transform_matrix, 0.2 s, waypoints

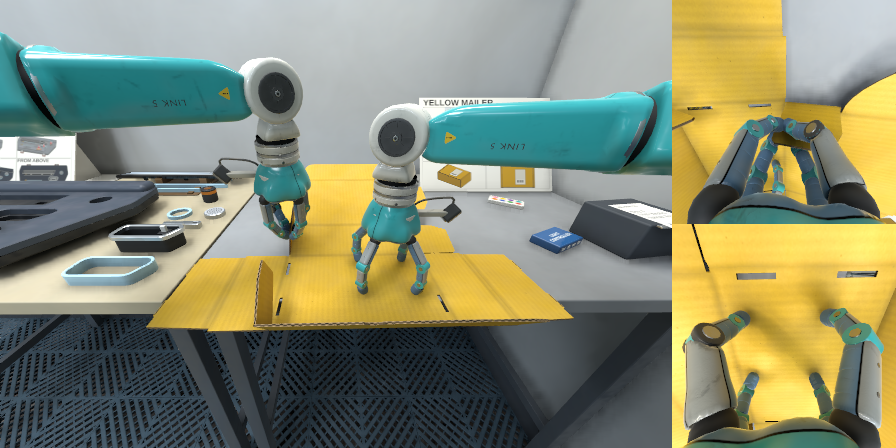R 472 -80 835, 0 1 -100, -71 70 0, 95, tips 0 -54 123, 57 0 123, 0 55 123, -54 0 123. L 519 82 882, 10 -1 -99, 69 72 6, 1, tips 0 6 123, 7 0 123, 0 -9 123, -8 0 122. Base. Head 0 29. Camera 166 1 1089, 88 0 -48, 0 -100 0
right matrix: -0.700 -0.714 -0.001 0.472 -0.714 0.700 0.005 -0.080 -0.003 0.005 -1.000 0.835; gripper: 0.095; thumb: 0.000 -0.054 0.123; index: 0.057 0.000 0.123; middle: 0.000 0.055 0.123; ring: -0.054 0.000 0.123
left matrix: -0.720 0.687 0.100 0.519 0.690 0.724 -0.009 0.082 -0.079 0.063 -0.995 0.882; gripper: 0.001; thumb: 0.000 0.006 0.123; index: 0.007 0.000 0.123; middle: 0.000 -0.009 0.123; ring: -0.008 0.000 0.122
base: 0.000 0.000 0.000
head: 0.001 0.500

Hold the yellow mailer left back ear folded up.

right matrix: -0.711 -0.704 0.000 0.472 -0.704 0.711 0.006 -0.081 -0.004 0.004 -1.000 0.822; gripper: 0.094; thumb: 0.000 -0.055 0.123; index: 0.049 0.000 0.125; middle: 0.000 0.053 0.123; ring: -0.057 0.000 0.124
left matrix: -0.837 0.533 0.127 0.495 0.546 0.829 0.117 0.064 -0.043 0.167 -0.985 0.862; gripper: 0.000; thumb: 0.000 -0.020 0.104; index: -0.025 0.000 0.094; middle: 0.000 0.025 0.095; ring: 0.021 0.000 0.098
head: -0.001 0.500
